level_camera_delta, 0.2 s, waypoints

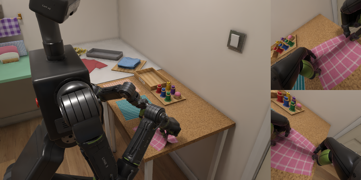R 132 682 712, -8 99 10, 86 2 52, 0, tips 16 39 124, 17 53 125, 6 45 63, -10 43 56, -22 42 51. L 50 714 840, -2 99 -16, -89 -9 -45, 23, tips 15 -25 124, 15 -83 125, 7 -43 74, -10 -40 66, -21 -39 60. Base. Camera 731, -1 52 85, 100 1 0

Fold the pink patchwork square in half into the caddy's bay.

R500500500500500500501t503527488i505474486m500500500r500500500l500500500 L499504500500500502492t500498500i500509500m500500501r500499500l500500499 B500500500
